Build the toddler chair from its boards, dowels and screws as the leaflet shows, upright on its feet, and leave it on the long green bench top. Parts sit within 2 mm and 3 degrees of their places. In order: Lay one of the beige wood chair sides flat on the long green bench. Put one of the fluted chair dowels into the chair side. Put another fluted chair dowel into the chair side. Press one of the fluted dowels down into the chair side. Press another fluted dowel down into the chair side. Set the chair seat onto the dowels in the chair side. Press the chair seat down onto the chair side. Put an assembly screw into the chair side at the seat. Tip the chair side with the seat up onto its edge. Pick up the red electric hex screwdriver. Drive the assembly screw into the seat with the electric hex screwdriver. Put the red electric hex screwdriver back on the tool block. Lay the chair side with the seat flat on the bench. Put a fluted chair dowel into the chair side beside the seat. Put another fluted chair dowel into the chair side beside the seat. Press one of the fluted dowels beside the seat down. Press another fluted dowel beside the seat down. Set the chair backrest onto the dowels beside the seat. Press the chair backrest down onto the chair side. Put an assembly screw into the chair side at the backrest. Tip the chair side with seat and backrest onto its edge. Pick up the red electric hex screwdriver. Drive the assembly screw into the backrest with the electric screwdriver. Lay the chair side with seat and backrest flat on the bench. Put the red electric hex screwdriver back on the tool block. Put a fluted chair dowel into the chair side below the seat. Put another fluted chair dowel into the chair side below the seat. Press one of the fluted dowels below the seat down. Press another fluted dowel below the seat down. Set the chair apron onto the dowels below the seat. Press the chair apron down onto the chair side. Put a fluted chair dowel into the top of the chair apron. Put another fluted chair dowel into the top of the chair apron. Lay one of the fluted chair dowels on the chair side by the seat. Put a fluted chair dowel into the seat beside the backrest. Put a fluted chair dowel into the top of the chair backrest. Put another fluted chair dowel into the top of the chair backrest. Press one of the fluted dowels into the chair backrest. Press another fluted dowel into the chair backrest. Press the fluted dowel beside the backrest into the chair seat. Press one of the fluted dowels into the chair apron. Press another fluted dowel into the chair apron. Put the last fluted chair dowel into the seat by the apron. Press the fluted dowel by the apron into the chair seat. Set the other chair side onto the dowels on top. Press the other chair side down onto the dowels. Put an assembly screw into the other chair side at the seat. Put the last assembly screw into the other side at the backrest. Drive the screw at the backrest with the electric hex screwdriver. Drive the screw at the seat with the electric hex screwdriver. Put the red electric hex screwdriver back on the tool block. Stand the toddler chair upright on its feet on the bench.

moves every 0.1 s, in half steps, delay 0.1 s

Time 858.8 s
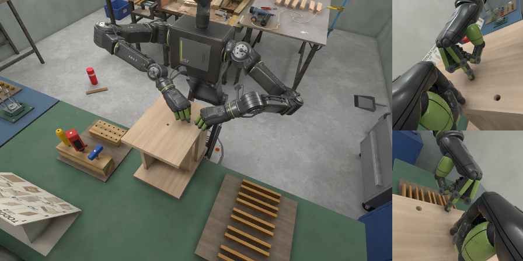C551 R500668397528593476553464423000t521544580i517548625m506544575r490540566l477538560e413621469 L515668391465594504593534511000t521456580i517451625m506456575r490460567l478461559e613663423

Ri500502501
Ri500501500 L499500502500500500500
Ri500501500
R495492507i500499500 L499496504i500501500
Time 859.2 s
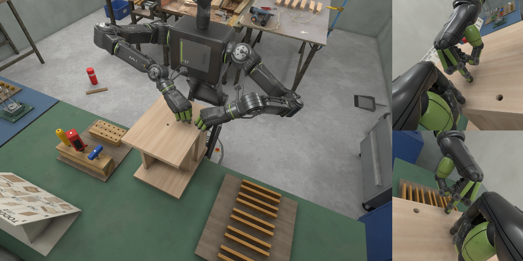C551 R501667396527593477554465423000t521544580i517549625m506543574r490540566l477538560e413620469 L514668391465594505593534511000t521456580i517451625m506456574r490460567l478461559e612663422

R492454510 L496474505
R488418513 L495452507
R492434514 L497458507
R496474509
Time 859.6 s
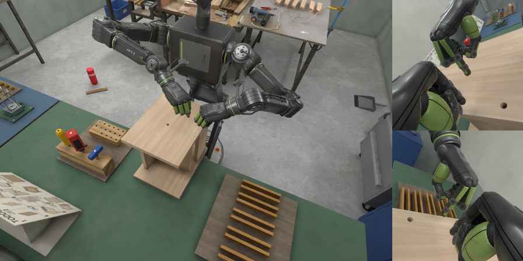C551 R499657397527593477554465423000t521544580i517548624m506543574r490540566l477538560e412615472 L514662391465594505593534511000t521456580i518452625m506456574r490460567l478461559e611662421

L499496502
hold
hold
hold
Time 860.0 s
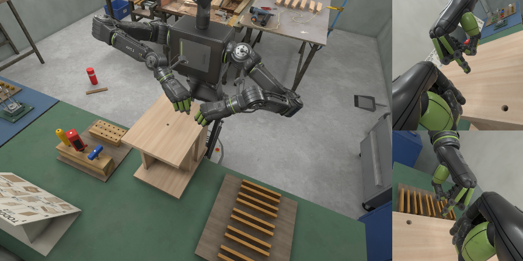C551 R499656398527594477554466423000t521544580i517547624m506543574r490540566l477538560e412614472 L514662391465594505593534511000t521456580i518452625m506456574r490460567l478461559e611661420

R496498505 L496496505
R494498504 L495496507
hold
hold
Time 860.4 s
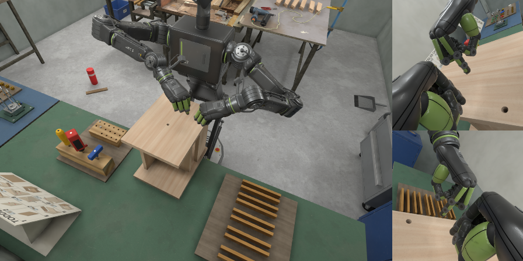C551 R499656398527593477554466423000t521544580i517547624m506543574r490540566l477538560e412614473 L514661391465594505593534511000t521456580i518452625m506456574r490460567l478461559e610661420

hold
Rt500500502i500503501
Rt499498518i498518504
Rt496481538i497538504l501500500
Rt495458540i498548499
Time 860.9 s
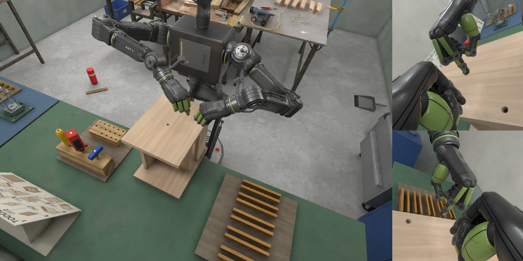C551 R499656398527594477554466423000t521544586i517553626m506543574r490540566l477538560e412614473 L514661391465594505593534511000t521456580i518452625m506456574r490460567l478461559e610661420

Rt496449523i500539495l501501500
Rt498465505
Rt499482497i501512496
Ri500512496
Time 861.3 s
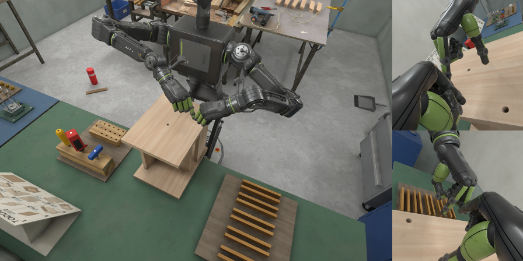C551 R498656398527594478554466423060t516495625i515597626m506543574r490540566l478539560e412614473 L514661391465594505593534511000t521456580i518452625m506456574r490460567l478461559e610661420

Ri500513495
Ri500514495
Ri500515494 Lm500500501
Ri500515494
Ri501516494
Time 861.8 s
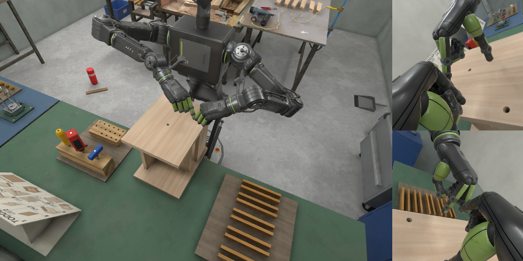C551 R498657398527594478554466423069t515488623i515601625m506543574r490540566l478539560e412614473 L514661391465593505593535512000t521456580i518452625m507457574r490460567l478461559e611661420

Ri501516493
Ri501516493
Ri501516493
R485484505494502500500t500515502i500493500e493490512 Lm499499501
R449466514485504500500t500518498i500489501e466488542
R418454521478508500500t500516495i499487498e445494566
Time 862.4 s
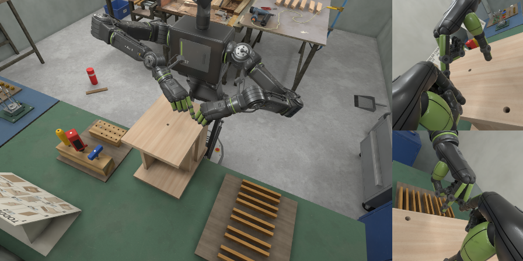C551 R496655398526593475553464423060t515496624i516599625m506543574r490540566l478539560e411614474 L514661391465593505593535511000t521456580i518452625m506456575r490460567l478461559e611661420

R405454527476508501500t500512487i500487490e442504574
R406458525478508502500t501510486i501487483e443510578 Lm501500499
R407464521478508502500t501512489i501489486e451518575
R407482517476508501500t501512494i501490492e453530574
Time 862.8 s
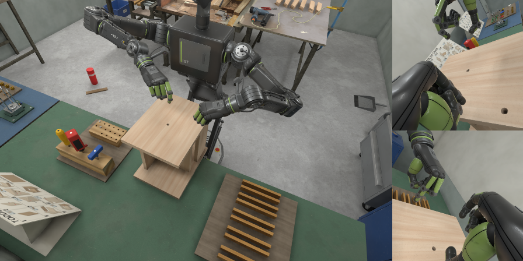C551 R476645402524587458549451427032t516514610i516579612m506543574r490540566l478539560e399614490 L513661392465594505593534511000t521456580i518452625m506456575r490460567l478461559e610661420

R405504511475508503500t501511498i501490498
R407530506477508504500i501494500
R416552499480508503500t500503498i501495498m500500499r500500499l501500499
R426568492480508501500t499496500i500497500m499500500r500501500l501500500
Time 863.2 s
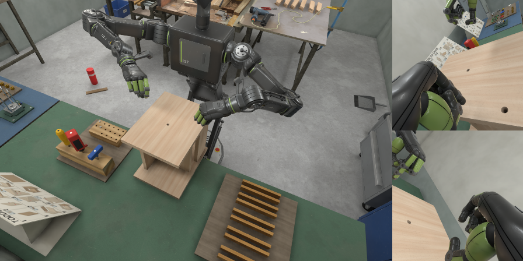C551 R456648403519579441545440434015t517527607i517569608m506543574r490540566l478539560e389623505 L514661391465594505593534511000t521456580i518452625m507456574r490460567l478461559e610661420

R434574488483506500500t500499500i500496500m500500501r500500501
R436576487483506500500t501501501i500497501m500500501r500500501
R438576488482506501500t501504500
R437578490482506501500t501504499i501496499r500500499
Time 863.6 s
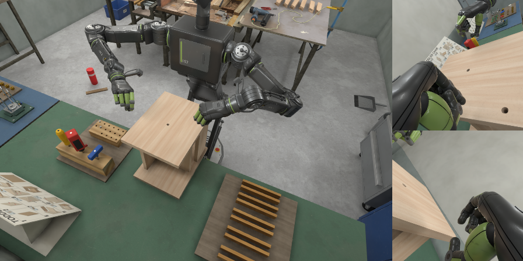C551 R441664400515570431543432440013t517526606i518565608m506543574r490540566l479539560e385642511 L513661391465594505593534511000t521456580i518452625m507456574r490460567l478461559e610661420

R438578488482506501500t501514494i503486493m500500497r500500497l500500498
R447566492485506500500t500502499i500497499m500500499r500500499l500500499
R474536496t500498502i499505503m500500501r500500501l500500501
R496508500i498509504
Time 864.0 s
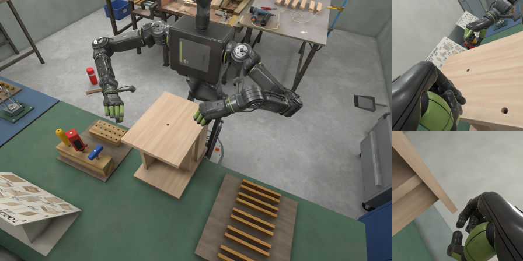C551 R428679397512562423541426447002t518534604i519558605m506543573r490540565l479539558e386662517 L513661391466594505594534511000t521456580i518452625m507456574r490460567l478461559e610661420

Rl500500501
hold
hold
R499498502
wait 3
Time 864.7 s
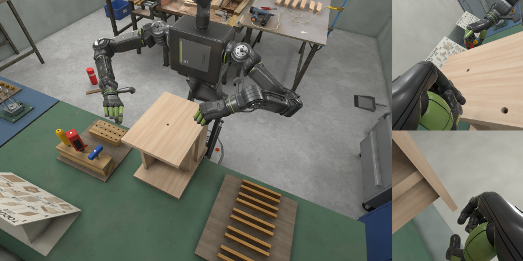C551 R428679397512562422541426447009t518530607i518565608m506543574r490540566l479539560e387664517 L513661391465594505593534511000t521456580i518452625m507456574r490460567l478461559e610661420

hold
hold
hold
hold
R503498503
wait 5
R500496500
hold
R499498502500502500500
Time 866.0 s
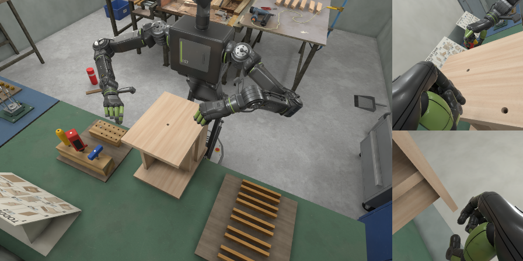C551 R428679397512562422541426447009t518530607i518565608m506543574r490540566l479539560e387664517 L513661391465594505593534511000t521456580i518452625m507456574r490460567l478461559e610661420

Re504514501
R501496503
R501496503e504514500
R499496502e506516500
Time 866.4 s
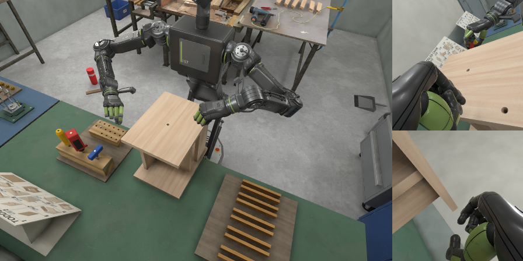C551 R428679397511562423541426446009t518530607i518565608m506543575r490540566l479539560e387666517 L513661391466594505593534511000t521456580i518452625m507456574r490460567l478461559e610661420

hold
hold
R499498502498502499500e509528499
Re514542502
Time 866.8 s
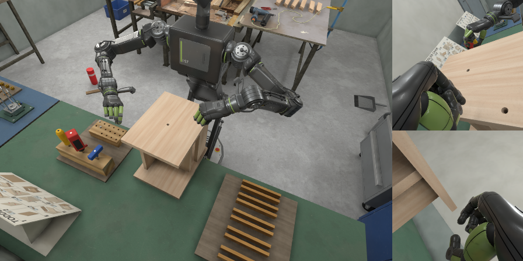C551 R428679397511562423541426446009t518530607i518565608m506543575r490540566l479539560e388668517 L513661391465594505593534511000t521456580i518452625m507456574r490460567l478461559e610661420

Re517544500
Re520544497
Re527552496
R497500501e530554495
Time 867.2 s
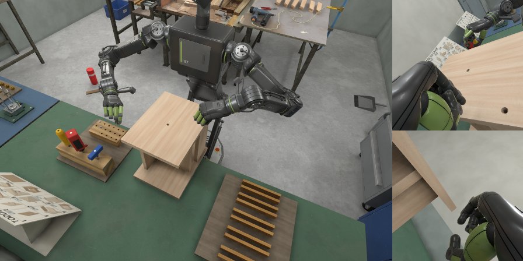C551 R429679397512562422541426447009t518530607i518565608m506543575r490540566l479539560e391677518 L513661391465594505593534511000t521456580i518452625m507456574r490460567l478461559e610661420

R480520518511504504500e514530514
R458544539523506507500e494496536
R444554553529508507500e481470548
R443558555531508508500e480464544
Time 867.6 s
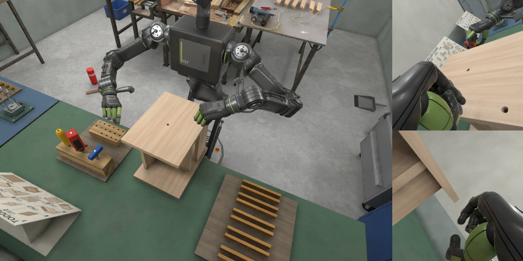C551 R424684401508568427542432440009t518530607i518565608m506543575r490540566l479539560e394683522 L514661391465594505593534511000t521456580i518452625m507456574r490460567l478461559e610661420

R444562553533506509500e484468539
R443560550533506509500
R443560550531508508500
R445560551531508508500
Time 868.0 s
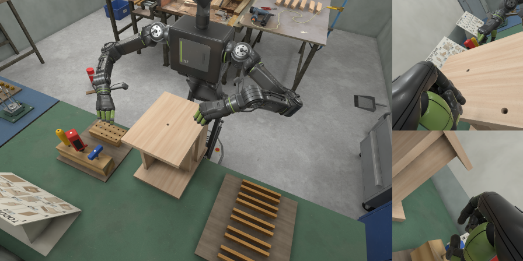C551 R411698413500584445542450424009t518530607i518565608m506543575r490540566l479539560e391676531 L513661392465594505593534511000t521456580i518452625m507456574r490460567l478461559e610661420

R444560553533506509500
R444560553533506509500
R443560550531508508500
R446562549530508510500
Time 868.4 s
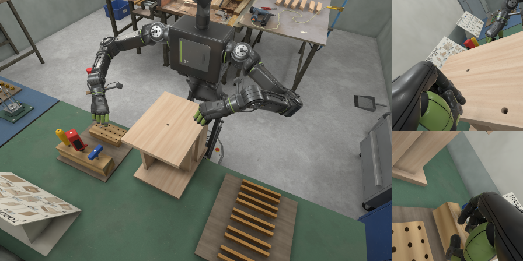C551 R399712425492594467540472412009t518530607i518565608m506543575r490540566l479539560e389671536 L513661392465594505593534511000t521456580i518452625m507456574r490460567l478461559e610661420

R446562549530506510500
R446558549531506508500
R464538535521506506500
R488514514509502504500
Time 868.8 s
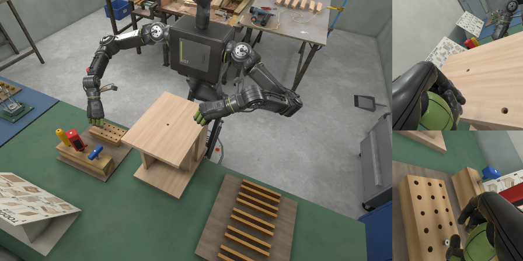C551 R386725436485598490536496407009t518530607i518565608m506543575r490540566l479539560e389670537 L513661392466594505593534511000t521456580i518452625m507456574r490460567l478461559e610661420

R499500504
hold
hold
R503508497
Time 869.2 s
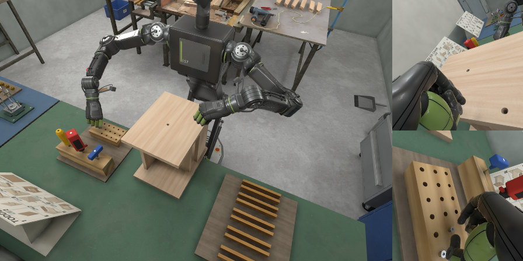C551 R384727438484599494535500406009t518530607i518565608m506543575r490540566l479539560e389670536 L513661392465594505593534511000t521456580i518452625m507456574r490460567l478461559e610661420

R502522494
R501528496
R501522498
R502512501
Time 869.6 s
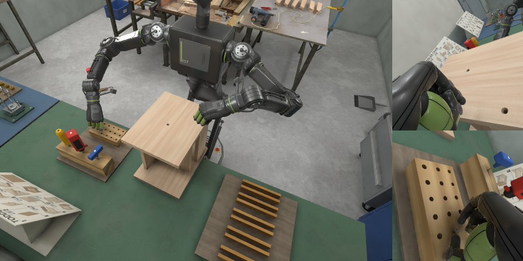C551 R384732437484599494535500406009t518530607i518565608m506543575r490540566l479539560e389672535 L513661391466594505594534511000t521456580i518452625m507456574r490460567l478461559e610661420

Rt500499500
Rt500505500i500495500
hold
Ri501495500
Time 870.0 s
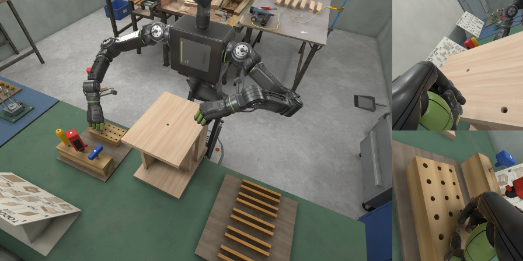C551 R385732437483598494535500406008t517530606i518564608m506543575r490540566l479539560e390673534 L514661392465594505593534511000t521456580i518452625m507456574r490460567l478461559e610661420

Ri501495500
Ri500495500
Rt501496500i500495500
Rt501498500i500499500
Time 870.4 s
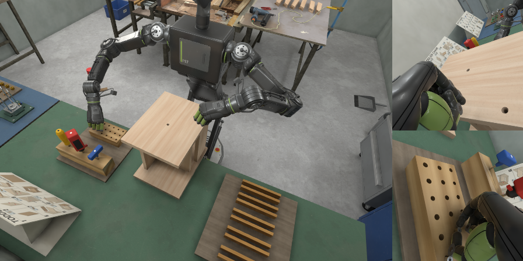C551 R384733436484598494535500406000t517535606i519557608m506543574r490540566l479539560e390673534 L513661391466594505594534511000t521456580i518452625m507456574r490460567l478461559e610661420

Rt501502499i500498499m500500498r500500498l500500498
Rt501503499m500500497r500500497
Rt501503499i501497499m500500497r500500497l501500497
Rm500500497r500500497
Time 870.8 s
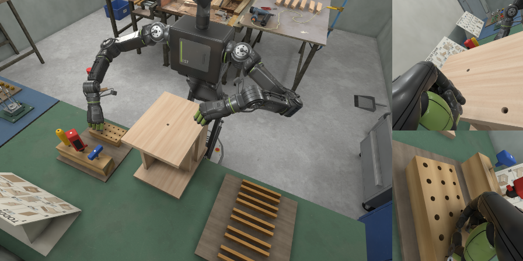C551 R384733436484598494535500406000t517535606i519556607m506543573r490540564l478539558e390673535 L513661391465594505593534511000t521456580i518452625m507456574r490460567l478461559e610661420

Rt500503499m500500497r500500497l501501498
Ri500496499m500500497r500500497l500500498
hold
Rm500500497r500501497l500500498
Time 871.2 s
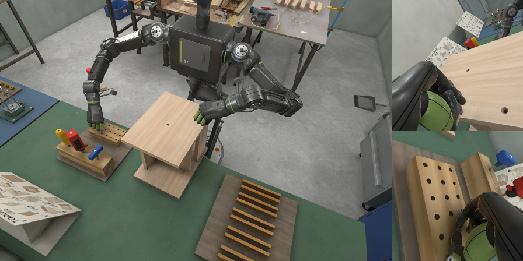C551 R384733437484598493535500406000t517536606i519556607m506543569r490540561l479540555e390673535 L513661391465594505593534511000t521456580i518452625m507456574r490460567l478461559e610661420

hold
hold
Rm500501498r499501499l500501499
hold
hold
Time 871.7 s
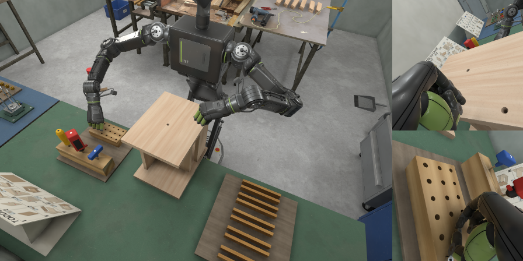C551 R385733437484598493535500406000t517535606i519556607m506544566r490541558l479540553e390673535 L513661391465594505593534511000t521456580i518452625m507456574r490460567l478461559e610661420

R499500504
R499492504
R499484504
R501478503t500502499i500498499r500501500
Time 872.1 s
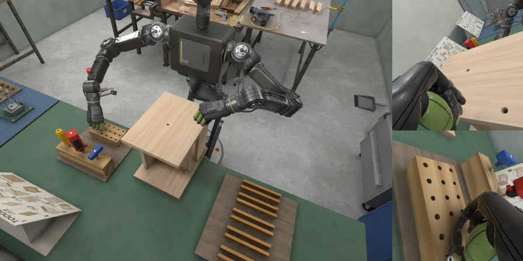C551 R384732437484599494535500406000t517535606i519556608m506544564r490542558l478541553e390673535 L513661391465594505593534511000t521456580i518452625m507456574r490460567l478461559e610661420

R502476501m500500502r500500501
R499478502i500498499r500500502l501500501
R499482502m500500503
R501488503l501499501
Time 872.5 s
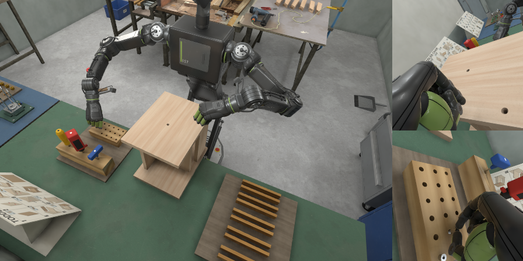C551 R384728437484598494535500406000t517536606i519555608m507544566r490542559l478541553e389671535 L513661392465594505593534511000t521456580i518452625m507456574r490460567l478461559e610661420

Rr500500501
hold
R502498501
hold
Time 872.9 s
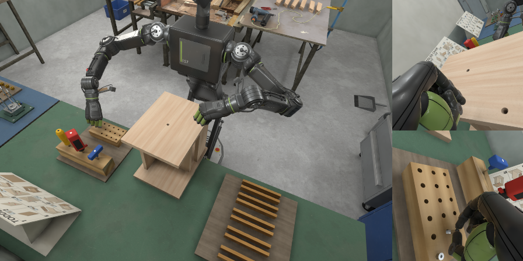C551 R384727437484598494535500406000t517536606i519555608m507544568r490541560l479540554e389670536 L513661392466594505594534511000t521456580i518452625m507456574r490460567l478461559e610661420

hold
R502498501
R503498499
hold
